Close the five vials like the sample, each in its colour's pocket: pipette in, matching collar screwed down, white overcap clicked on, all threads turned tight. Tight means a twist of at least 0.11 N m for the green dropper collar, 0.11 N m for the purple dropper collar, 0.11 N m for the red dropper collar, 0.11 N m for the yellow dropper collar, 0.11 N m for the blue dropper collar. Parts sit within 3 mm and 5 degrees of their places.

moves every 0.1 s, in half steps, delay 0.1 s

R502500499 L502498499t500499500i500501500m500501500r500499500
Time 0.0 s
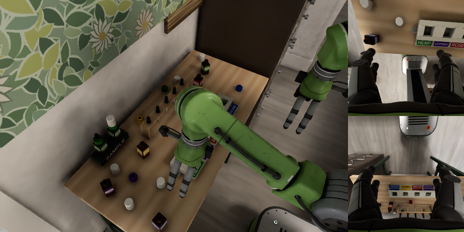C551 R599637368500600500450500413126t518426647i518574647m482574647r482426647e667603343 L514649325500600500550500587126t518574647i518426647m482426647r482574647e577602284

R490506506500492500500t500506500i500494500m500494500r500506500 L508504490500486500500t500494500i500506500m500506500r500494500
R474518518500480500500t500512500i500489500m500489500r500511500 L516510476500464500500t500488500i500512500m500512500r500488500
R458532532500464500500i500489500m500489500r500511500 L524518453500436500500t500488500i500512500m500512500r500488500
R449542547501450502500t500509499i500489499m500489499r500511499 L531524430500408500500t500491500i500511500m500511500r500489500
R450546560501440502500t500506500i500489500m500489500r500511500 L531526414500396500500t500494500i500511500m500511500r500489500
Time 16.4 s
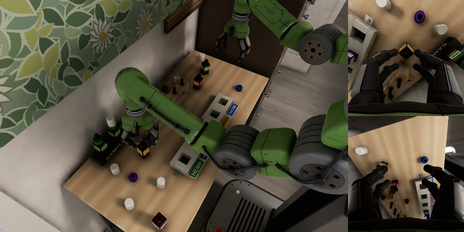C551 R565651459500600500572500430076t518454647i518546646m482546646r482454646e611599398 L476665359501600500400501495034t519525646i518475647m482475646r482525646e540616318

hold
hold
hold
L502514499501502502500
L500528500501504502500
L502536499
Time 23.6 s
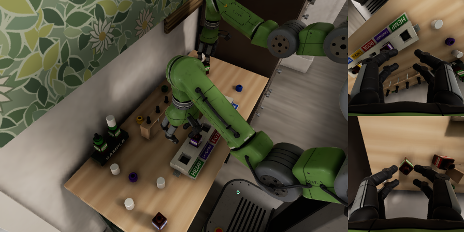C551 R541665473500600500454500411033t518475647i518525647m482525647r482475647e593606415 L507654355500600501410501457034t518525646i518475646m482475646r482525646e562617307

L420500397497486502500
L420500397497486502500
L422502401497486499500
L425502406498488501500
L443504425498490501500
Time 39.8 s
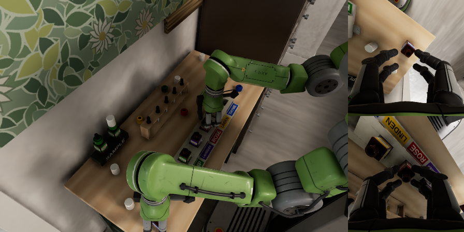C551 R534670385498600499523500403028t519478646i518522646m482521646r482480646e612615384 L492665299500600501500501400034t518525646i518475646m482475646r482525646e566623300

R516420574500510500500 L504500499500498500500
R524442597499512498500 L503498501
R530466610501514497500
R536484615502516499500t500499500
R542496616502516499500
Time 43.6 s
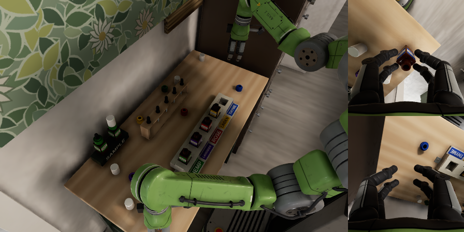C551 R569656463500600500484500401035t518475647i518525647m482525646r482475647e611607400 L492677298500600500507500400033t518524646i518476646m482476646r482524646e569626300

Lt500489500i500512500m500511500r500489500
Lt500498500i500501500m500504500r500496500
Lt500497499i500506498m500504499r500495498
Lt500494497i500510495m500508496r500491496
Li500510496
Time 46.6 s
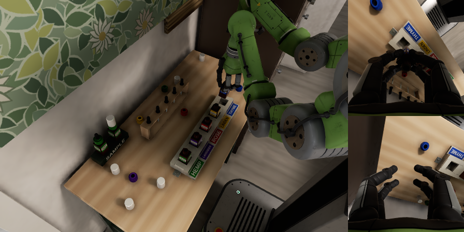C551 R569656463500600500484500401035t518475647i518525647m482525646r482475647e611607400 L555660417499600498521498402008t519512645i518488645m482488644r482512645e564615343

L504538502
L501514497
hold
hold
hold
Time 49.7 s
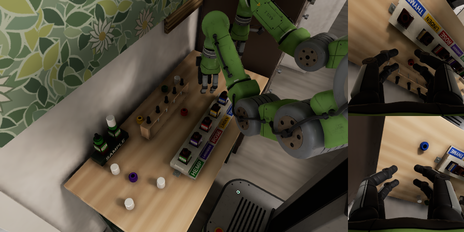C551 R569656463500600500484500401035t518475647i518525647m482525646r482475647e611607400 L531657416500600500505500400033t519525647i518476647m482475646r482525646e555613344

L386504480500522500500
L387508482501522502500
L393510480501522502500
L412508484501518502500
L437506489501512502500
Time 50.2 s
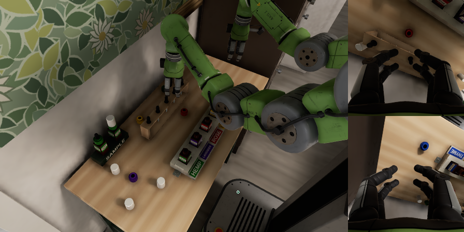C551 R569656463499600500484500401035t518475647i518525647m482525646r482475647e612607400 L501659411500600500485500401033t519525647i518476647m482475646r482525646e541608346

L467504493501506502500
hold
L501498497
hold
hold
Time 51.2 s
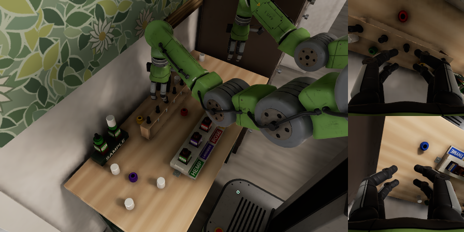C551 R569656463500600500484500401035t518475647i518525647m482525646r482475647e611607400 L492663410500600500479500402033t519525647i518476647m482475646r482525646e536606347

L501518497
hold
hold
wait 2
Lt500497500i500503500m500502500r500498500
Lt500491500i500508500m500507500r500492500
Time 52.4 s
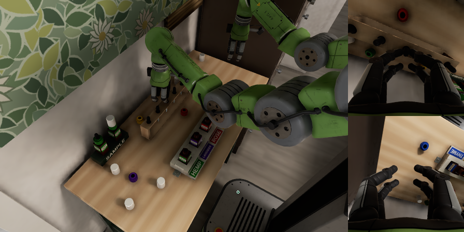C551 R569656463500600500484500401035t518475647i518525647m482525646r482475647e612607400 L492668410500600500479500402010t519513647i518486647m482488646r482513647e536607347

Lt500493497i500509496m500505497r500492497
Lt500490495i500514493m500511495r500488494
Lt500489495i500515493m500511495r500488494
L502496496i500516493m500509496
L502474496t500489496
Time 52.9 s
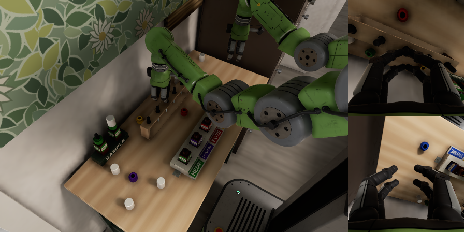C551 R569656463500600500484500401035t518475647i518525647m482525646r482475647e612607400 L492668410500600500479500402007t519511646i518488646m482493644r482505644e536607347

L501448497
L499422498r500492497
L501408497
L504406495
L513416491
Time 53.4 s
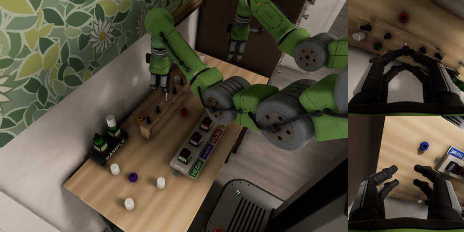C551 R569656463500600500484500401035t518475647i518525647m482525646r482475647e612607400 L492650410499600501479501402007t519511647i518488646m482493644r482505644e536604347

L540444473t500490495i500514494m500506497r500494497
L572476452
L596498438t500491496i500514495m500506498
L606510432t500490496i500515494
L605518430m500507497r500493497
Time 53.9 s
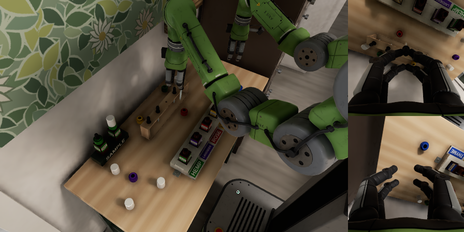C551 R569656463500600500484500401035t518475647i518525647m482525646r482475647e612607400 L508641400499600501479501402007t519511646i518488647m482493644r482505644e544606340

L600520433
L583518447
L560516460
L535510477
L515504490t500492496i500512495m500504498r500496498
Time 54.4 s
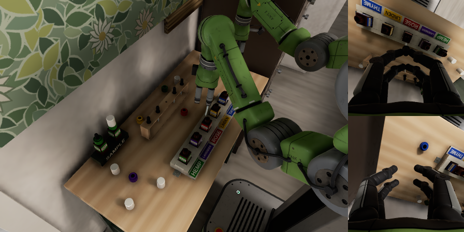C551 R569656463500600500484500401035t518475647i518525647m482525646r482475647e611607400 L529645386499600501479501402007t519511647i518488647m482493644r482505644e559611322

Lt500495498i500508497m500500501r500501500
Lt500496499i500506498m500499501r500502501
Lt500495498r500501500
Li500507498r500499500e503458491
Lr500499500e503458491
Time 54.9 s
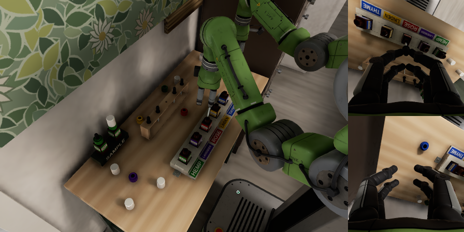C551 R569656463500600500484500401035t518475647i518525647m482525646r482475647e611607400 L530646386500600500479500402008t519512647i518488647m482492645r482507644e560611320

Le503458491
Lt500496498
hold
L501504497i500507497
L497512495502502499500
L497524495e500512493
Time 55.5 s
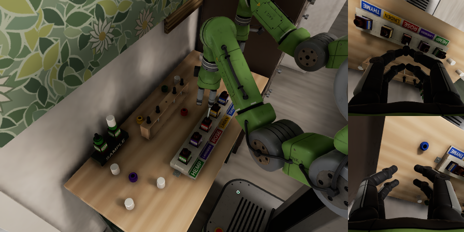C551 R569656463500600500484500401035t518475647i518525647m482525646r482475647e611607400 L530646386500600500479500402008t519512647i518488647m482492645r482507645e560612320

L498532497502500499500e503510491
L501544497t500494498i500507497m500501499e505512489
L501554497
L501556497
L502544499i500508497m500502499r500498499
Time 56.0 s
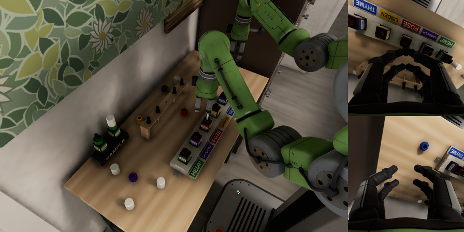C551 R569656463500600500484500401035t518475647i518525647m482525646r482475647e611607400 L529657386501600501479501402008t519511647i518488647m482492645r482507645e560616318

L501530497t500493497i500510496m500503498r500497498
L501512497t500495498i500508497m500501500r500499499
hold
hold
hold
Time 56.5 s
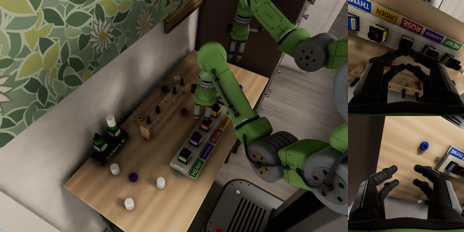C551 R569656463500600500484500401035t518475647i518525647m482525646r482475647e611607400 L529664386501600501479501402008t519511647i518488647m482492644r482507644e561619317

L501500497t500497499i500504499
Lt500499500i500501500m500500499r500499500
Lt500501500i500499500m500499500r500501500
Lt500502500i500498500m500498500r500502500
Lt500503499i500498499m500497500r500503500
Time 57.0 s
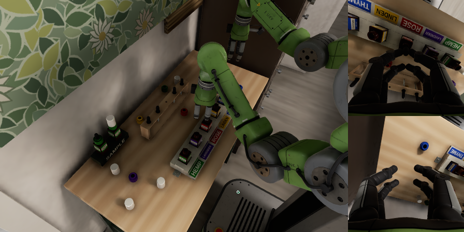C551 R569656463500600500484500401035t518475647i518525647m482525646r482475647e611607400 L529664386501600501479501402010t519512647i518486647m482492644r482507644e561619317

L499494498i500497499m500496500r500504500
L493480500t500508500i500492500m500490501r500511501
L479468504m500490502r500511502
L444472513i500495500m500491502r500510502
L411482521i500498500
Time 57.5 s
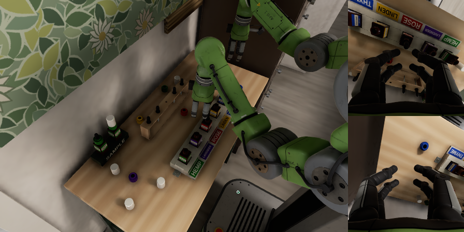C551 R569656463499600500484500401035t518475647i518525647m482525646r482475647e611607400 L525659387501600501478501402026t519521647i518479647m482482646r482518645e560617319

L390492526498500501500
L384500527
L384506527m500499500
L388506527r500501500
L408504521
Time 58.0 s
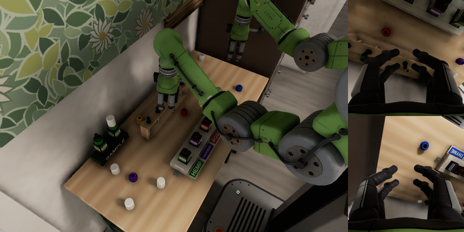C551 R568656463500600500484500401035t518475647i518525647m482525646r482475647e611607400 L496659394501600500478500402027t519522647i518478647m482479647r482521646e544611333

L435504514
L466502506
L488500501
L499500498499500503500
L502498499
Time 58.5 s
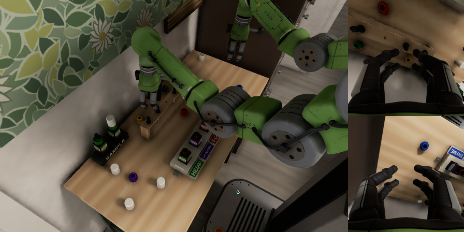C551 R569656463500600500484500401035t518475647i518525647m482525646r482475647e612607400 L483660397501600500479500402027t519522647i518478647m482478647r482522646e534606339

hold
hold
L502514499
L502528496
L502534496
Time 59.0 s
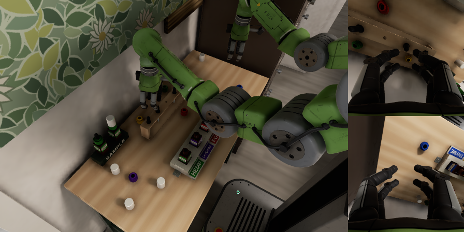C551 R569656463500600500484500401035t518475647i518525647m482525646r482475647e611607400 L484662397500600499478499402027t519522647i518478647m482478647r482522646e535606340

L501532497
L502520499
hold
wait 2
Lt500494500i500505500m500505500r500495500
Lt500489500i500511500m500511500r500489500
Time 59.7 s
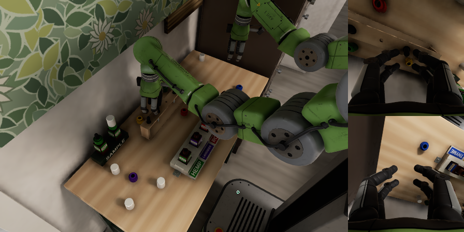C551 R569656463500600500484500401035t518475647i518525647m482525646r482475647e611607400 L484668397500600499479499402027t519522647i518478647m482478647r482522646e535608339

Lt500492500i500509500m500509500r500491500
Lt500496498i500506498m500506498r500494498
Lt500498500i500502500m500502500r500499500
Lm500501500r500499500
Lt500494498i500507498m500506498r500494498
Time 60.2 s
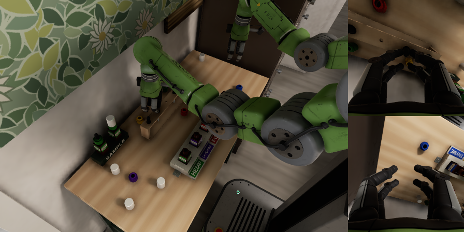C551 R569656463500600500484500401035t518475647i518525647m482525646r482475647e611607400 L484668397500600500479499402011t519513646i518486646m482488646r482513646e535608339

Lt500491496i500514494m500512495r500488495
Lt500490495i500516493m500514494r500487494
Lm500509496r500491496
L501486497m500508497
L501462497
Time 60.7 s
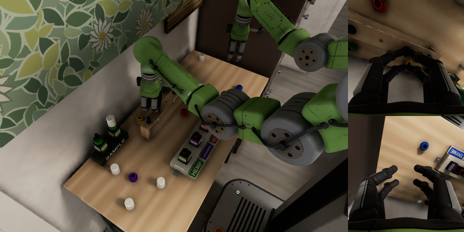C551 R569656463500600500484500401035t518475647i518525647m482525646r482475647e611607400 L484667397500600499479499402007t519511646i518488646m482494644r482506643e535608339

L501436497
L501412497
L502404496
L506408494
L523430480
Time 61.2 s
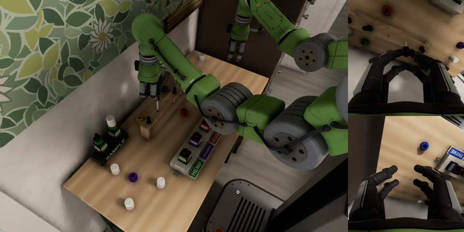C551 R569656463500600500484500401035t518475647i518525647m482525646r482475647e611607400 L484648397499600500479500402007t519511646i518488646m482495644r482506643e534603340

L553462457
L579490435
L595504422
L600514419
L598520420499500498500
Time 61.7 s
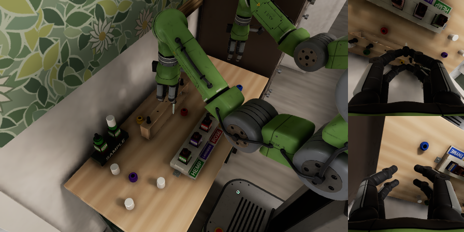C551 R569656463500600500484500401035t518475647i518525647m482525646r482475647e612607400 L501642383499600501478500402007t519511646i518488646m482495644r482506643e545605329

L585520429
L567518446
L543514464
L521508481
hold
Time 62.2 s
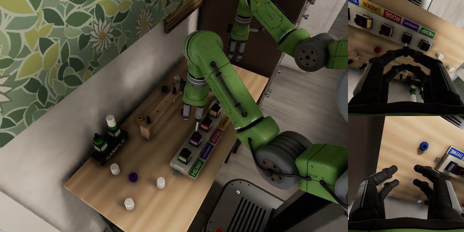C551 R569656463500600500484500401035t518475647i518525647m482525646r482475647e611607400 L519646369499600500479500402007t519511646i518488646m482495644r482506643e561611311

hold
hold
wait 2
L503500498
hold
hold
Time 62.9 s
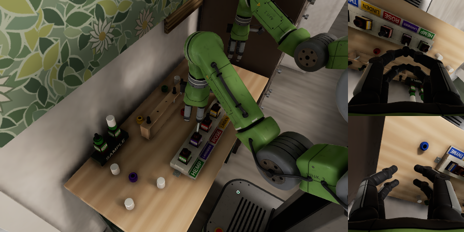C551 R569656463500600500484500401035t518475647i518525647m482525646r482475647e611607400 L519646369500600500479500402007t519511646i518488646m482495644r482506643e562610310

hold
L502508496502500503500
L503518493505500504500
L502526496e508518487
L501536497501500502500e508510490
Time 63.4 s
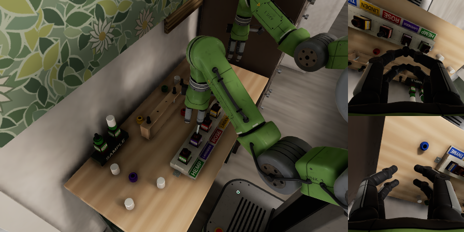C551 R569656463500600500484500401035t518475647i518525647m482525646r482475647e611607400 L519649369498600502479501402007t519511646i518488646m482495644r482506643e563613309

L501550497e509512489
L502558499
L502552499
L502538499
L501520497
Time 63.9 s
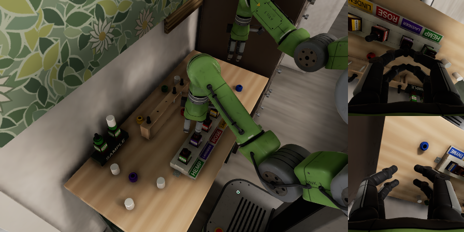C551 R569656463500600500484500401035t518475647i518525647m482525646r482475647e611607400 L519662369498600501479501402007t519511646i518488646m482495644r482506643e564617307

L501506497
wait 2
Lt500495498i500508497m500504498r500496498
L501502497t500499500i500501500m500501500r500499500
Lt500501500i500499500m500499500r500501500
L502498499t500502500i500498500m500498500r500502500
